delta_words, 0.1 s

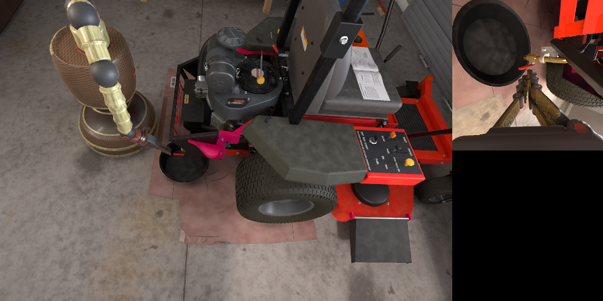R -207 1422 810, 74 67 0, 67 -74 0, 0. Camera 1727, 9 86 51, 99 -11 0

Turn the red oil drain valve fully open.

R right 2 near 2 open 1
